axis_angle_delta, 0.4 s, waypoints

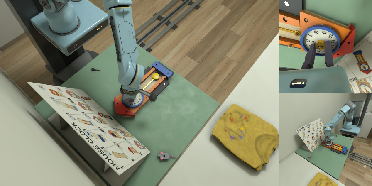R 641 -88 805, 1 0 -100, 52 -86 0, 25. Base. Camera 917 -363 1610, -30 35 -89, 74 67 1

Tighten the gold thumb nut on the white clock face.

position: -0.8 0.1 -0.1; rotation: 0.02 0.00 -1.00 37.8; gripper: 0.0
base: 0.0 0.0 0.0
